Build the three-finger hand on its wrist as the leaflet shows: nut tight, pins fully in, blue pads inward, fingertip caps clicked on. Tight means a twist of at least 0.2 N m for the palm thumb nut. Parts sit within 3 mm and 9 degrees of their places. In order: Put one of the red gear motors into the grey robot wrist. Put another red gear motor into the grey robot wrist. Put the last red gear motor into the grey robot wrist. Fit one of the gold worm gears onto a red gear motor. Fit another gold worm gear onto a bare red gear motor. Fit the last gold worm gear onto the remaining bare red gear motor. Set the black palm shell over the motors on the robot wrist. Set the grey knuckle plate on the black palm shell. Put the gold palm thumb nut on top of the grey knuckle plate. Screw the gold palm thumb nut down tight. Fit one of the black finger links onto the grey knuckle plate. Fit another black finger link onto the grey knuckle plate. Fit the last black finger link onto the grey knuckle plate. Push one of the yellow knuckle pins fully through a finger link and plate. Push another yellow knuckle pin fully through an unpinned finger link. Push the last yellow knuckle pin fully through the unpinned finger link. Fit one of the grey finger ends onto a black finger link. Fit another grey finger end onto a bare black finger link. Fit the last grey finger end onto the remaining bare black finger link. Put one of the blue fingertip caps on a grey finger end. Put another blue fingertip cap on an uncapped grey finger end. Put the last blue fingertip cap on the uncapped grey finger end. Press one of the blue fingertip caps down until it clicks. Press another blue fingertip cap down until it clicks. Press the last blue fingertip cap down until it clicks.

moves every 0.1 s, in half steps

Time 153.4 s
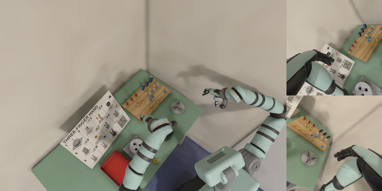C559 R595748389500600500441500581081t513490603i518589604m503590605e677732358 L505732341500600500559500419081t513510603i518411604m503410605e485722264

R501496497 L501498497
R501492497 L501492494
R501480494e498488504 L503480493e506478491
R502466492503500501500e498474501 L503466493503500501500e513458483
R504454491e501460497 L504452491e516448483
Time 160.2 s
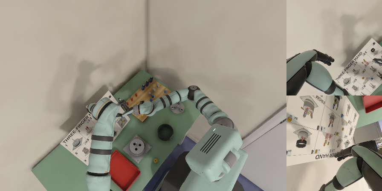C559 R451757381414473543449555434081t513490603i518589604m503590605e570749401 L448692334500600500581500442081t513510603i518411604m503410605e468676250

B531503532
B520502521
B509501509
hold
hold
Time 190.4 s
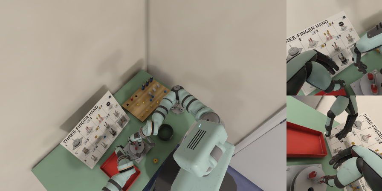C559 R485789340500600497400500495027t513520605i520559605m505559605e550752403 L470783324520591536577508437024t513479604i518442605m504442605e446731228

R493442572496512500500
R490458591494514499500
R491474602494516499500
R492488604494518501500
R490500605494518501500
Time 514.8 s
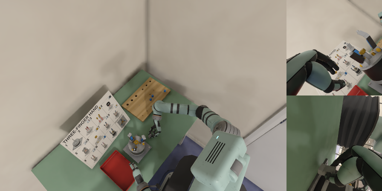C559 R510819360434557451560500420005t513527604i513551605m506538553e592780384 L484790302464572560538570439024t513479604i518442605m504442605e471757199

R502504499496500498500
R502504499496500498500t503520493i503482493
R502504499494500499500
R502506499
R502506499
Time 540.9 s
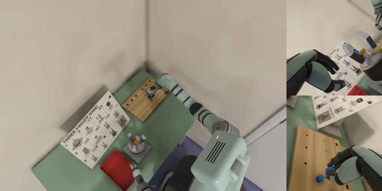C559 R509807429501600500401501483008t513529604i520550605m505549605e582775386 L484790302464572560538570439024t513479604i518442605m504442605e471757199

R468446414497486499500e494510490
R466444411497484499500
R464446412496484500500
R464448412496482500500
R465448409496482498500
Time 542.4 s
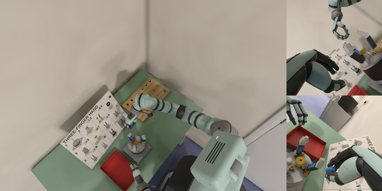C559 R479770355505600496418502444007t513529604i520550605m505549605e556767378 L484790302464572560538570439024t513479604i518442605m504442605e471757199

R481490443e471498476
R488504462498498501500
R496512482
R502514496
R504508500
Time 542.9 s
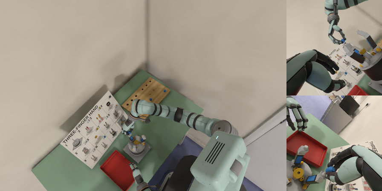C559 R477773348505600495418501442008t513529604i520550605m505549605e552768374 L484790302464572560538570439024t513479604i518442605m504442605e471757199

R503504501
hold
hold
hold
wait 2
R504498502
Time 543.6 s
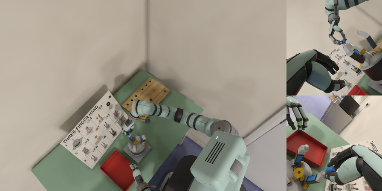C559 R477773348505600495419501442008t513529604i520550605m505550605e552769374 L484790302464572560538570439024t513479604i518442605m504442605e471757199

hold
hold
hold
R503500501
R504502500
R504504500497500499500
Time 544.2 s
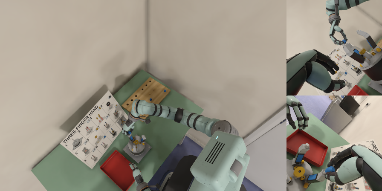C559 R477774348505600495419501442008t513529604i520550605m505550605e553769374 L484790302464572560538570439024t513479604i518442605m504442605e471757199

R503504501
R503504501
R503504501
R503502498
R503500498
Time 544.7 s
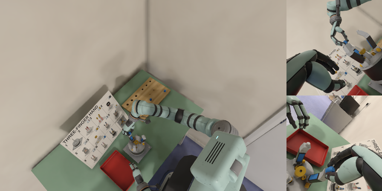C559 R477776348505600494418501442008t513529604i520550605m505550605e553771373 L484790302464572560538570439024t513479604i518442605m504442605e471757199

R503500501
R503500501
hold
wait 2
R503500501
R503502501
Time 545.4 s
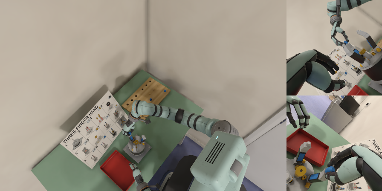C559 R477777348505600494419501442008t513529604i520550605m505550605e554771373 L484790302464572560538570439024t513479604i518442605m504442605e471757199

R502502499
hold
R504500500
Rt501509497i499495498m500497499
Rt500503500i500498500m500499500
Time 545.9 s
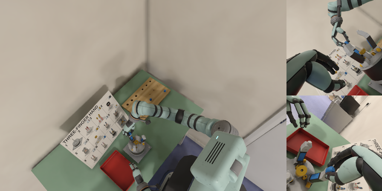C559 R477778348505600494419501442008t513529604i520550605m505550605e554772373 L484790302464572560538570439024t513479604i518442605m504442605e471757199

Rt500499500i500501500m500501500
Rt500499500i500501500m500501500
Rt500498500i500502500m500502500
Rt500498500i500503500m500503500
Rt500495500i500506500m500506500
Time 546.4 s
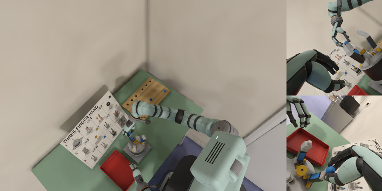C559 R477778348505600494419501442015t512525605i521553605m505553605e554772373 L484790302464572560538570439024t513479604i518442605m504442605e471757199

Rt500495500
Rm500504500
Ri499502500
hold
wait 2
R502490499
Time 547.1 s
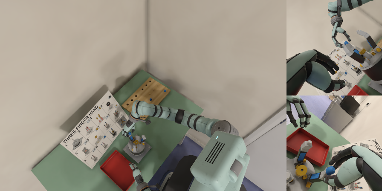C559 R477778348505600494419501442024t512521605i520558605m505558605e554772373 L484790302464572560538570439024t513479604i518442605m504442605e471757199

R502484499
R503476501
R504470502
R507466512e494484509
R514468527500502500500t500498500i500501500m500502500
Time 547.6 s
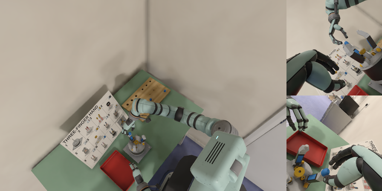C559 R478771349505600494418501442024t512521605i520558605m505558605e553768375 L484790302464572560538570439024t513479604i518442605m504442605e471757199

R522482550501506502500
R529498569501510502500
R536514581501512502500e543512523
R538522587503514501500e546518516
R536528588503514501500
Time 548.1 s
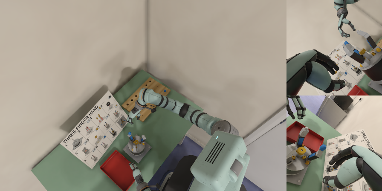C559 R485773369503600495413500450027t512519605i520559605m505560605e563769382 L484790302464572560538570439024t513479604i518442605m504442605e471757199

R536534584503514501500
R535536582503516501500
R535536582503516501500e537520503
R535538582503516501500e531520497
R534540580503516501500
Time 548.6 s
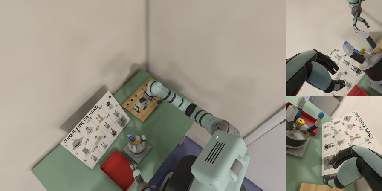C559 R495784392502600496407500464027t512519605i520559605m505560605e575774384 L484790302464572560538570439024t513479604i518442605m504442605e471757199

R534542580506516501500
R534544580506516501500
R532546579503516501500
R531546577503516501500e511508498
R530548575504514500500e505506497
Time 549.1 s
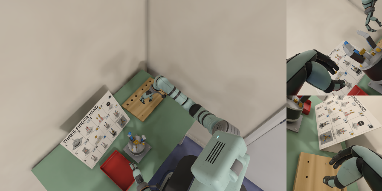C559 R503797415500600497402500478027t512519605i520559605m505560605e581777384 L484790302464572560538570439024t513479604i518442605m504442605e471757199

R529550574504512500500
R527546566504512502500
R524542553504510502500
R516538537
R509532522
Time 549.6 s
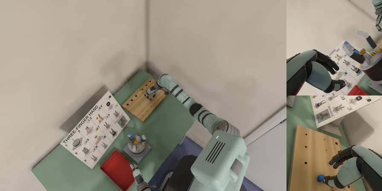C559 R510810432500600499401499487027t512519605i520559605m505560605e582776385 L484790302464572560538570439024t513479604i518442605m504442605e471757199

R504522510
R501514502
R501508497
hold
R501498497
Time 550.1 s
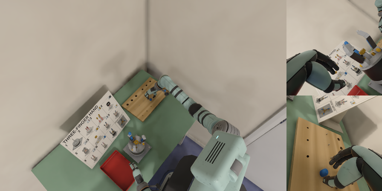C559 R511815434500600500401500487027t512519605i520559605m505560605e581776385 L484790302464572560538570439024t513479604i518442605m504442605e471757199

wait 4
R501496497
R500496496
hold
hold
hold
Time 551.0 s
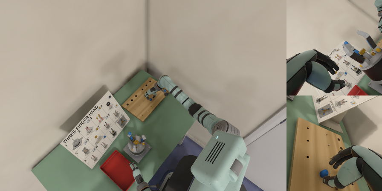C559 R510815433500600500401500487027t512519605i520559605m505560605e581776385 L484790302464572560538570439024t513479604i518442605m504442605e471757199

R502504499
R502510499
R501512497
R502514496t501502500i500498500m500498500
R503512498t501504499i500499500m500499500
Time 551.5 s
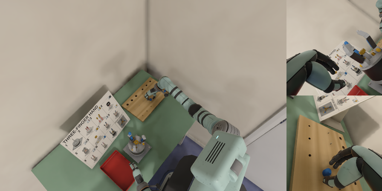C559 R510818433500600500401500487027t512520605i520559605m505560605e581777384 L484790302464572560538570439024t513479604i518442605m504442605e471757199

R502508499t501509498i500497499m500497499
R500504500t500501500i501500500m501500500
Rt500503500i500498500m500498500
R501498497t500506498i500496499m500497499
Rt500499500i500499500m500499500
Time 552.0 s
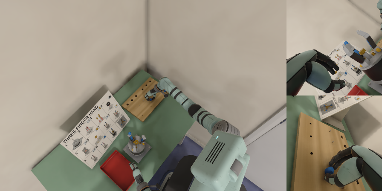C559 R510820433500600500401500487017t513526603i520555605m505557605e580777384 L484790302464572560538570439024t513479604i518442605m504442605e471757199

Rt500501501i500497501m500496501
hold
Ri500496500m500496500
Rt500504501i500494500m500495500
Rt500504500i500494500m500495500
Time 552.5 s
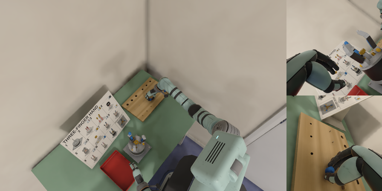C559 R510820433500600500401500487012t513527605i520551606m505552605e580777384 L484790302464572560538570439024t513479604i518442605m504442605e471757199

Rt500502499i500499499m500499499
Rt500507497i499498498m500498498
Rt501512496i499496498m500496498
Rt501512496i499495498m500495498
Ri499494498
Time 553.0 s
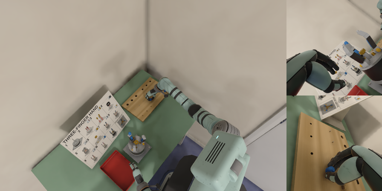C559 R510820433500600500401500487009t513529604i520550605m506551605e580777384 L484790302464572560538570439024t513479604i518442605m504442605e471757199

Rm499494497
hold
hold
R502492499
R502488499
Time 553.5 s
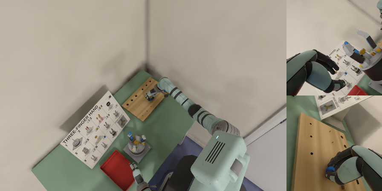C559 R510820433500600500401500487007t513530604i520550605m505550604e580777384 L484790302464572560538570439024t513479604i518442605m504442605e471757199

R503484498
R501478494
R497470483
R494462468500498500500
R490456450500492500500
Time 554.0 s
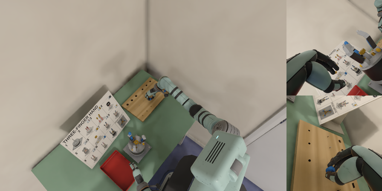C559 R510814430500600500401500486007t513530604i520550605m505550604e582778384 L484790302464572560538570439024t513479604i518442605m504442605e471757199

R485452434499486498500
R481448420501484497500e497512488
R480448411502482499500
R479450409500480500500
R479452409499478498500
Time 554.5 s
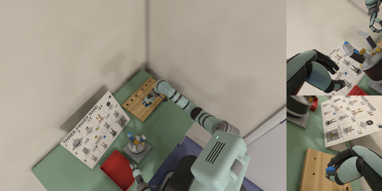C559 R504801408501600502404501471007t513530604i520550605m505550604e584781381 L484790302464572560538570439024t513479604i518442605m504442605e471757199

R478452408499478498500i499493498m500496499
R478452408499476498500e477494498
R480454407499476498500e473492498
R479454405500476500500e469488500
R479456405500476500500e465486501
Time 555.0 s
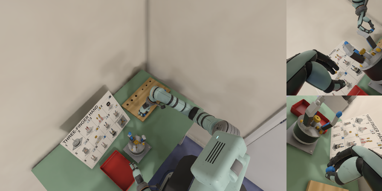C559 R498788383501600504413503451007t512530604i521549605m505550605e578779381 L484790302464572560538570439024t513479604i518442605m504442605e471757199

R478456408499478498500e460482499
R478456408499478498500e454480498
R479458405500478500500e452480495
R479460402500478500500e447478491
R479460405500478500500e444476485
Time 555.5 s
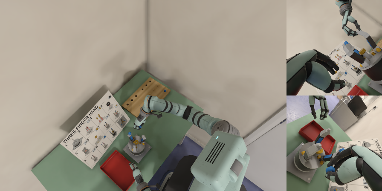C559 R492778357502600506425505434007t512530604i521549605m505550605e566774380 L484790302464572560538570439024t513479604i518442605m504442605e471757199

R479460405500480500500e441476480
R479464405500482500500e440476476
R480470411500484500500e445480473
R485478422500488500500e455486469
R490494443
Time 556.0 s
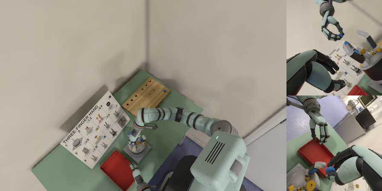C559 R486770332501600507436506423007t512530604i521549605m505550605e551767374 L484790302464572560538570439024t513479604i518442605m504442605e471757199

R494506464
R499512484
R503512498
R502508503
R501504502
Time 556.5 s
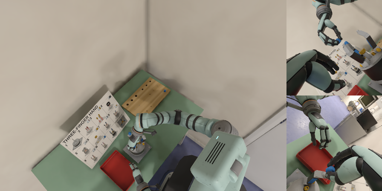C559 R485773328501600507437506423007t512530604i521550605m505550605e550770370 L484790302464572560538570439024t513479604i518442605m504442605e471757199

hold
hold
hold
Rt503510497i498493498
hold
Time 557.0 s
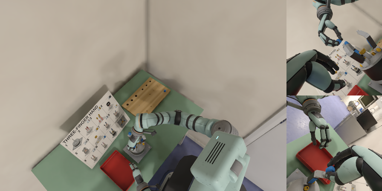C559 R484773328501600507436506423008t513529604i521550605m505550605e550770370 L484790302464572560538570439024t513479604i518442605m504442605e471757199

R504498502
R505498504
hold
hold
hold
R501500502493500497500
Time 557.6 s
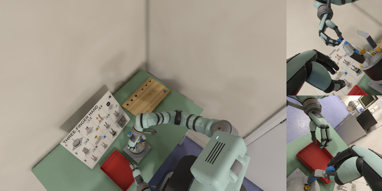C559 R485773328501600507436506423008t513529604i521550606m505550605e550770370 L484790302464572560538570439024t513479604i518442605m504442605e471757199

R500504504487500494500
R503506505490500495500
R502504503493502497500
R501502502
R503502501
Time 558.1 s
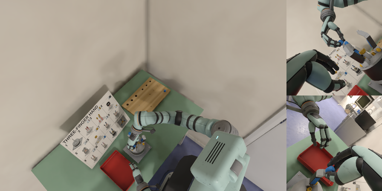C559 R485775329505600499436502423008t513529604i521550606m505550605e551771370 L484790302464572560538570439024t513479604i518442605m504442605e471757199

R503502501
R503502501
Rt501510497i498492497m501496498
R504500500
hold
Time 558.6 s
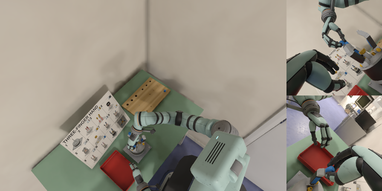C559 R485776329505600499436502423008t513529604i520550605m506550605e552772370 L484790302464572560538570439024t513479604i518442605m504442605e471757199

hold
hold
R503498501
R503502501
hold
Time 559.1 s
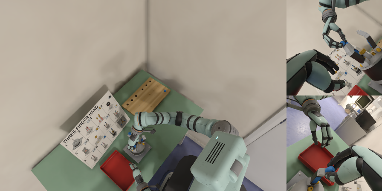C559 R485777329505600499436502423008t513529604i520550605m506550605e552773370 L484790302464572560538570439024t513479604i518442605m504442605e471757199

R502500499
R502500499
R503500501t501508498i498494498m500497499
Rt500503499i499498499m500499499
Rt500499500i500501500m500501500
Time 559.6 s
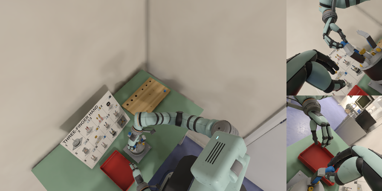C559 R485778329505600499436502423010t513528604i520550605m506550605e552773370 L484790302464572560538570439024t513479604i518442605m504442605e471757199

Rt500499500i500501500m500502500
Rt500498500i500502500m500502500
Rt500498500i500502500m500503500
Rt500495500i500506500m500506500
Rt500495500i500506500
